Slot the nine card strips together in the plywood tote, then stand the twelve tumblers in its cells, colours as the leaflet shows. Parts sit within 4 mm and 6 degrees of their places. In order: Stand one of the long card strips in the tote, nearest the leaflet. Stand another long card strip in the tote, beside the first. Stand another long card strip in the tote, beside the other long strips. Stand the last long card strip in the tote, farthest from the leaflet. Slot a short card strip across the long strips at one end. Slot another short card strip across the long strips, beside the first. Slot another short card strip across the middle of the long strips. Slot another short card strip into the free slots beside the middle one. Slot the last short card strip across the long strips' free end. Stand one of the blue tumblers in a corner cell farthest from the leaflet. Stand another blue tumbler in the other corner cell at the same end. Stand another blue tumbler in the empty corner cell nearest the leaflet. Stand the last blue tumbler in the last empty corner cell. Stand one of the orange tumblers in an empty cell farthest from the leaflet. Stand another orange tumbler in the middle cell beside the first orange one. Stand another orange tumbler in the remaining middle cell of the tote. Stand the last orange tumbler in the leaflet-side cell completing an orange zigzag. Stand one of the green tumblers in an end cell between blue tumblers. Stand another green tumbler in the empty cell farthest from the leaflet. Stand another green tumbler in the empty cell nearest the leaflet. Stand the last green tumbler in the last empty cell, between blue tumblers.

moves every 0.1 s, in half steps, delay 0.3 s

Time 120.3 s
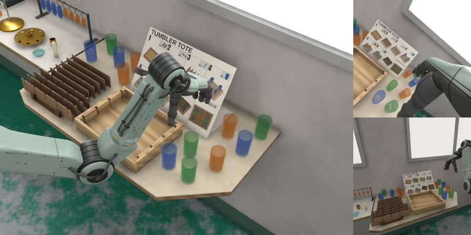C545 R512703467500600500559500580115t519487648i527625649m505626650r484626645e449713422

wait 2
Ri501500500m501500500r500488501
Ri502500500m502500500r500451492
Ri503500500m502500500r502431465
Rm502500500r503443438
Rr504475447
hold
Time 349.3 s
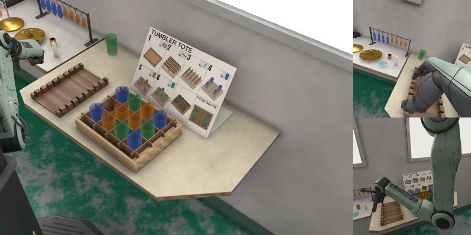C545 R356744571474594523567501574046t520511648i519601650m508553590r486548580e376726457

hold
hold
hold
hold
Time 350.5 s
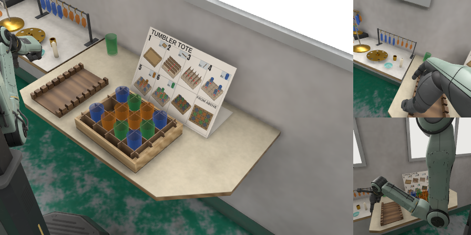C545 R358745577475595520560499580046t520511648i519601650m508553590r486548580e374727462

R571502569500472484500
R573502569500472485500
R573502569500472485500
R571502569500472484500
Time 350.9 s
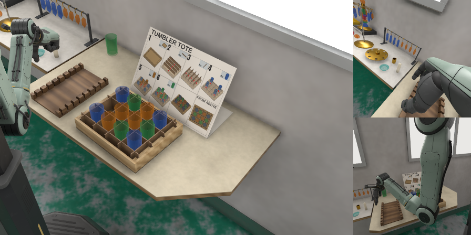C545 R374745592482598513540495592046t520511648i519601650m508553590r486548580e374726476

R571502569500472484500
R571502569500472484500
R571502569500470484500
R571502567500470485500
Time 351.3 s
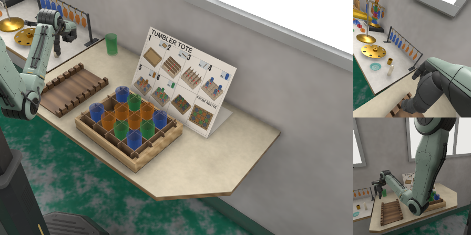C545 R390746607491599508518493598046t520511648i519601650m508553590r486548580e379723493

R571502567500472485500
R571502567500472484500
R571502567500472484500
R568502566500472485500
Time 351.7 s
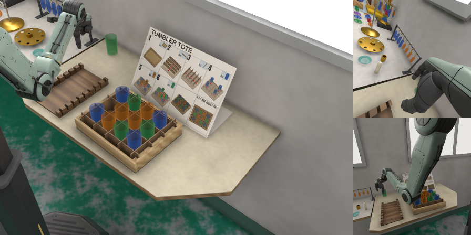C545 R406747622500600506494494600046t520511648i519601650m508553590r486548580e388715510

R564504563500474485500
R557508555501476487500
R548514547501480489500
R537520537502484491500
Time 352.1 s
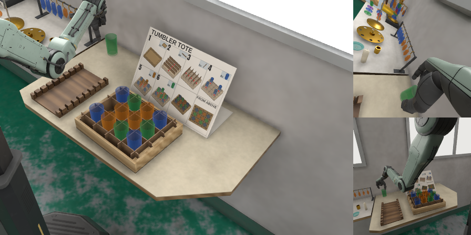C545 R422748636510599505472498596046t520511648i519601650m508553590r486548580e398703526

R521526521500490494500
R508524508
R501514502
hold
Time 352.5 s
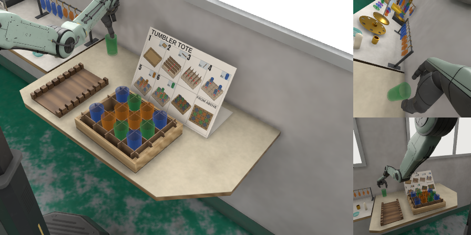C545 R431753644515599506460500592046t520511648i519601650m508553590r486548580e405692536

hold
hold
R500500500
hold
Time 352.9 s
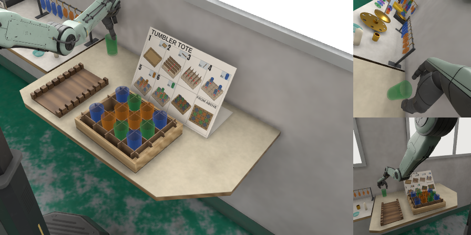C545 R431755645516599507460500592046t520511648i519601650m508553590r486548580e405691536

hold
R500520500t500504500i500497500
R501538502t500506500i500495500
R499536502
R499526502t500505500i500495500
R499514498t500504500i500495500
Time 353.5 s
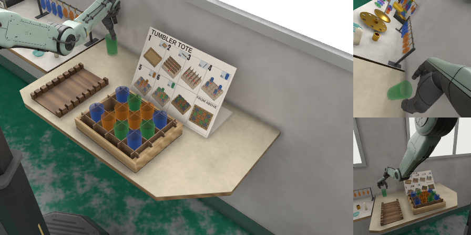C545 R431756645516599507460500592045t520512648i519601650m508553590r486548580e405691536

R499504498t500504500i500495500
Rt500503500i500495500
Rt500503500i500495500
Rt500499500i500498500
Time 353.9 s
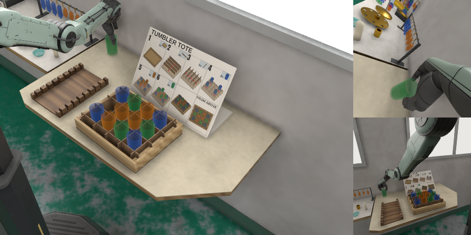C545 R431763645516599507460500592034t520519648i519593650m508553590r486548580e405690537

Rt500505500i501495499m500500499r500500499
Rt500510499i501490498m500499496r500500496
Rt501513498i502488498
Ri501489498m500500496r500500496
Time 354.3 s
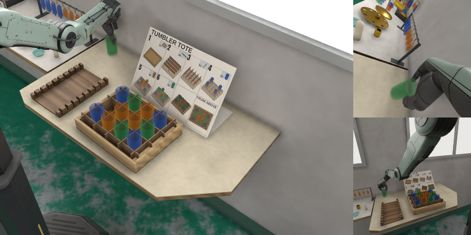C545 R431763645516599507460500592033t520520649i519591650m508553590r486548580e405690537

Rt501513498i501487498m500500496r500500497
Rm500500496r500500497
Rm500500496r500501497
Rm500500496r500501497
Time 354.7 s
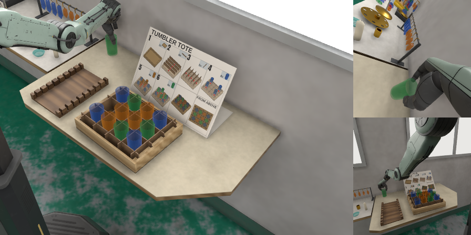C545 R431763645516599507460500592030t520522648i520590650m508552585r486548575e405690537

hold
R499498502m500501497r500501497
hold
hold
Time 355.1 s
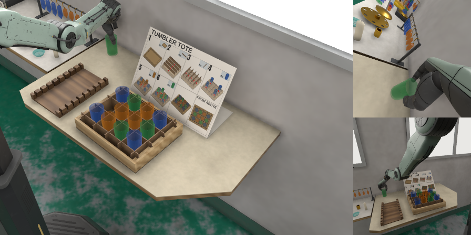C545 R431763645516599507460500592030t520522648i519589650m508552579r486549571e405690537

Rm500501498r500502498
hold
R499482498
R499450498
R499424496
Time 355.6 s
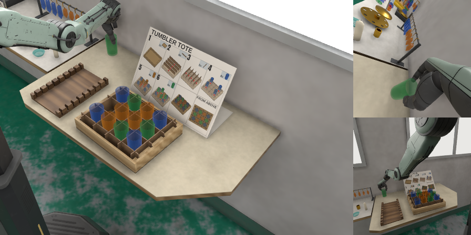C545 R431762645516599507460500592031t520522648i519589650m508554576r486551567e405690538

R497406490
R493416475500502500500
R486444456500504500500
R479466441498504501500
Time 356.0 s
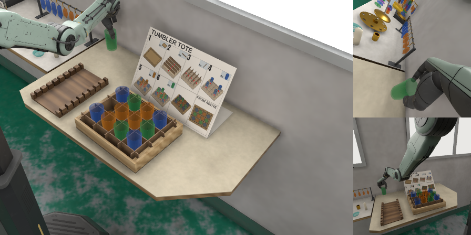C545 R431750644516598507460500592031t520522648i519589650m508554575r486552567e404693535

R478478429498506501500
R477492417498506501500
R476500409498508501500
R479500402496508501500
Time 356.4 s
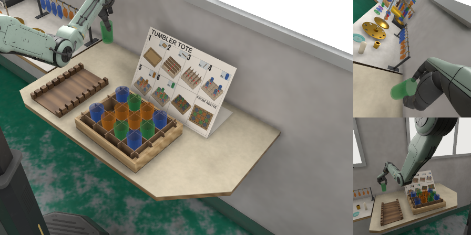C545 R428739636516598508463499593031t520522648i519589650m508554575r486552567e401700528

R482502399496508501500
R488502397498510501500
R495502395498510501500
R502502396498508501500
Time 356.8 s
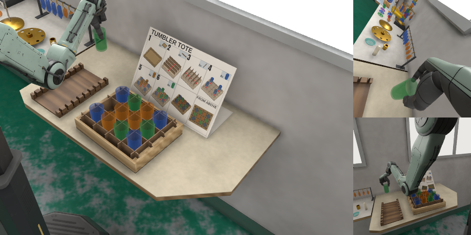C545 R423738616517598507468499595031t520522648i519589650m508554575r486552567e395713513

R506502396496508501500
R512502397496510501500
R519502399498510501500
R524502400498508501500
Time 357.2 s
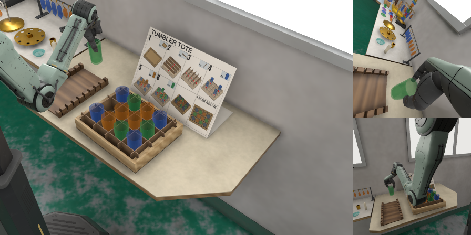C545 R421738590517598506476499597031t520522648i519589650m508554575r486552567e387723490

R531500402496508501500
R537500402496510501500
R544502405498510501500
R547502408498508501500
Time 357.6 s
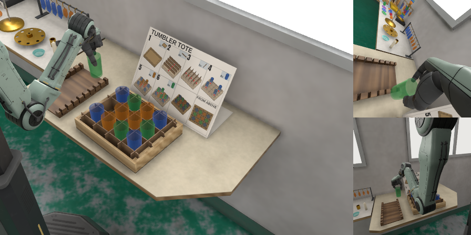C545 R426738568517598504482499598031t520522648i519589650m508554575r486552567e382726476

R548502414498508499500
R546504419496508499500
R536510438496506499500
R524518460498504499500
